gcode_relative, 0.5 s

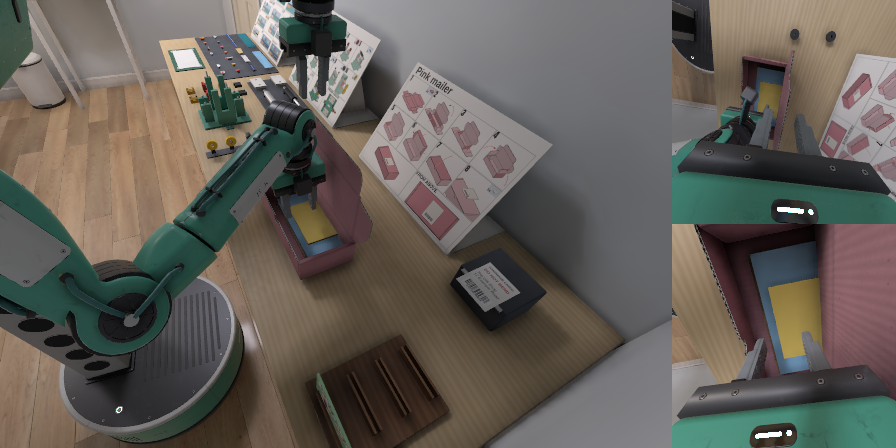R 533 -129 74, 6 1 -100, 99 13 6, 49. L 591 -29 293, -1 0 -100, 99 14 -1, 30. Base. Camera 421 -621 569, 26 63 -74, 94 -32 5

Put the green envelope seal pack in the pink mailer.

T1 G91 G1 X-40.6 Y-123.1 Z34.9 A-0.2 B1.0 C0.0 S34.0
T2 G91 G1 X0.0 Y-0.9 Z0.0
